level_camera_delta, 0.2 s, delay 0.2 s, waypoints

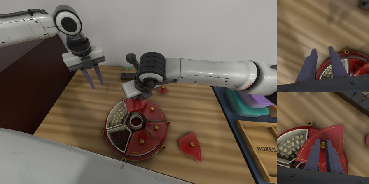R -10 399 291, -16 92 36, 90 -1 43, 15. L -194 364 337, 0 100 0, 86 0 51, 30. Base. Head 14 52. Camera 1273, 0 78 62, 100 0 0

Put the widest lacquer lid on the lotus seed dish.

R420510445499504500492 B500500500
